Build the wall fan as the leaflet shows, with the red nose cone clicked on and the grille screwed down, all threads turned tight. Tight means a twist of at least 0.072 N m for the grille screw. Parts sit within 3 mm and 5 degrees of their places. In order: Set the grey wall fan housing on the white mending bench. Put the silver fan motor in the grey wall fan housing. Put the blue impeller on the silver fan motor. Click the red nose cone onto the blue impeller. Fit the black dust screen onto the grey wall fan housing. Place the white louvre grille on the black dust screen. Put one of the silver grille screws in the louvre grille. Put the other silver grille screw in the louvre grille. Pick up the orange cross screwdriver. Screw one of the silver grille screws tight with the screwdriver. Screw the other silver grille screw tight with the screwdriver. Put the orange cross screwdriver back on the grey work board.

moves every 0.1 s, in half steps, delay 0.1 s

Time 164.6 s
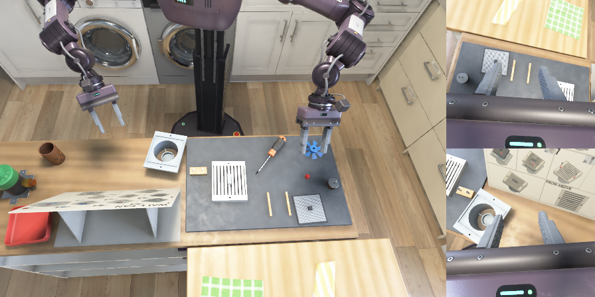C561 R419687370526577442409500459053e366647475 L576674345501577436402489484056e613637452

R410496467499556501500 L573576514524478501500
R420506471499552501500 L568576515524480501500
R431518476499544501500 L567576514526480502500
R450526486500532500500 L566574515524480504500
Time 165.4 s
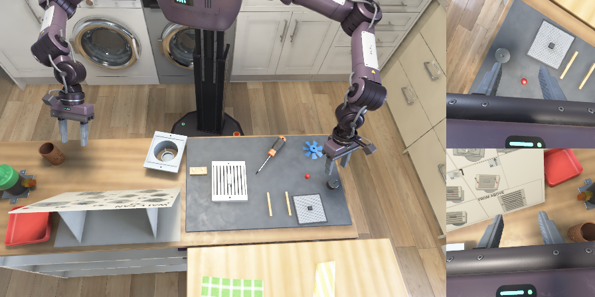C561 R392693359489577437401500517053e368649473 L609711349513595471413498451056e611635441

L531564510513490504500
L520552508509494503500
L511536505503496500500
R499498504 L503520506501498499500
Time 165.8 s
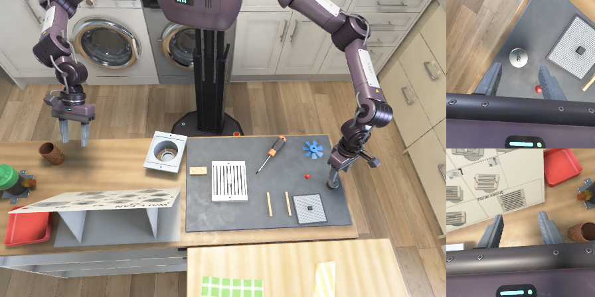C561 R393693359489576437401500517053e368649473 L615724351512597481416500445056e607642437

L499506504
hold
hold
hold
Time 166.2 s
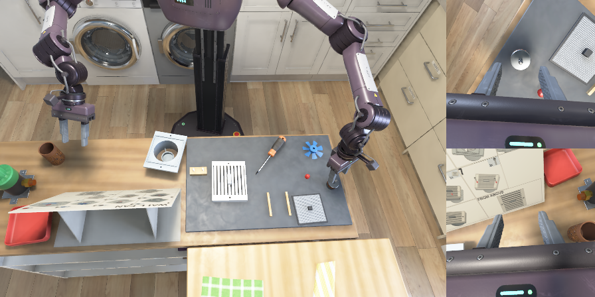C561 R393693359489576436401500517053e368649473 L616726351513597481417500445056e607643437

hold
L499498504
L499496507
hold
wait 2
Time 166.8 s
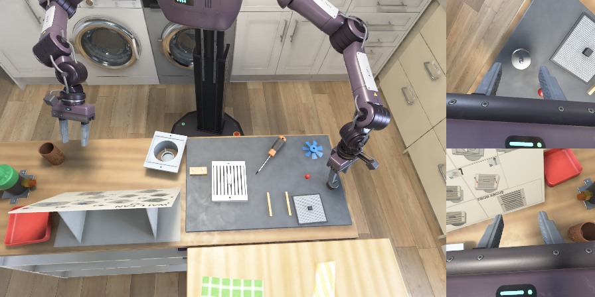C561 R393693359489576436401500517053e368649473 L616726351513597481417500445056e607642437

L500510500
L501524496
L503532494
L503534494
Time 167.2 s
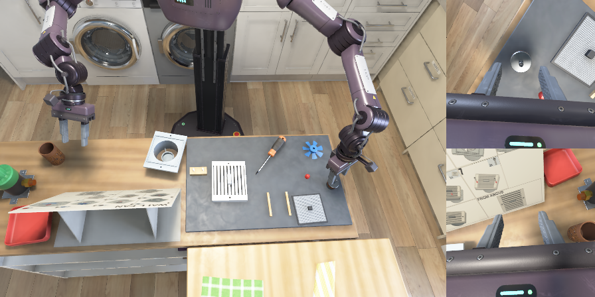C561 R393693359489576436401500517053e368649473 L616729350513597481417500445056e606644436

L503530494
L503528497
L501522499
L500518500
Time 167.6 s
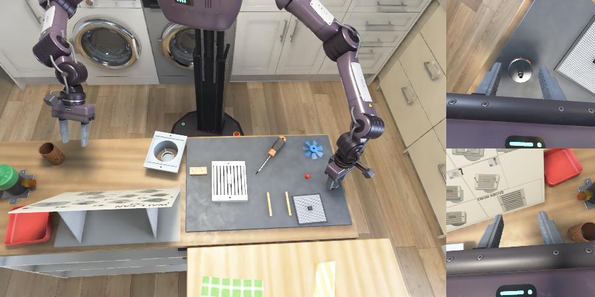C561 R393693359489576436401500517053e368649473 L617737349513597482417500445056e603647434

L501508501
hold
hold
hold
L499496501499500501460
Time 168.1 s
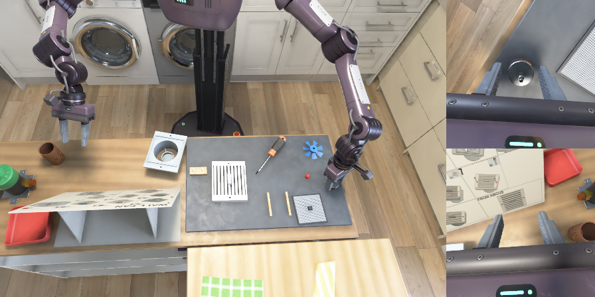C561 R393693359489576436401500517053e368649473 L617739348513597481417500445056e602649433

L499496501500500500460
L499498504500500500460
L497498503500500500460
L500498503500500500460
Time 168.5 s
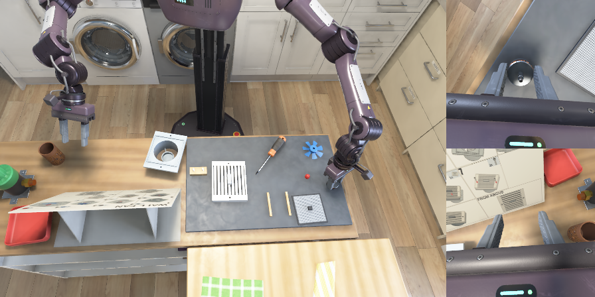C561 R393693359489576436401500517053e368649473 L617739348512597481417500445039e602648433

hold
L497486503
L496466504
L482446505499506499500
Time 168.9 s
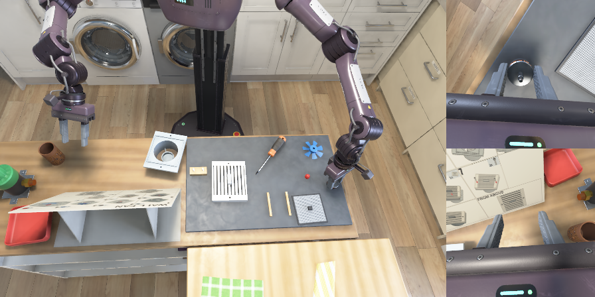C561 R393693359489576436401500517053e368649473 L617737348512598481417500445039e602648433

L458434510500514500500e516482515
L431436515500522500500e513486515
L413448517500528500500
L403460518500530500500
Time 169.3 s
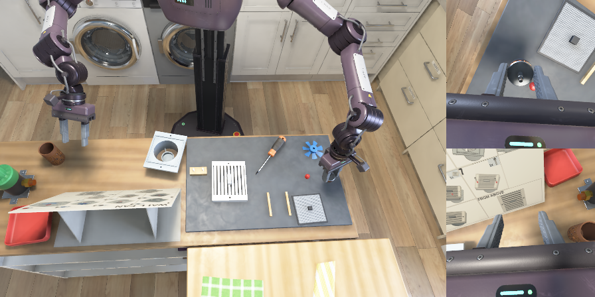C561 R393692359489576436401500517053e368649473 L606724350510597479410500456039e606644437

L399470520500532500500
L397476518500534500500
L394480519501534501500e492502482
L394482519501534501500e494496478
